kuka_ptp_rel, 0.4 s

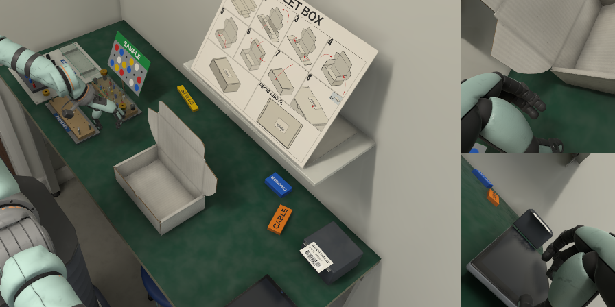R joints -3 90 -55 109 -57 -48 164, 340 -463 54, 48 1 -88, 88 2 48, 30, tips 13 10 91, 13 69 91, 5 37 63. L joints 43 71 -58 124 59 -60 62, 424 205 131, -1 0 -100, -89 45 0, 37, tips 12 -15 104, 18 -64 105, 4 -64 105. Torso joints 297. Base. Camera 11 -763 1216, 45 47 -76, 77 -63 6

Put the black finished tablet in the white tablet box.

R: PTP_REL {A1 -0.80, A2 -0.44, A3 0.17, A4 -1.12, A5 -1.20, A6 -1.14, A7 2.18}
R: GRIP(30.2)
L: PTP_REL {A1 0.01, A2 -0.02, A3 -0.01, A4 0.03, A5 -0.01, A6 -0.05, A7 0.05}
L: GRIP(36.8)
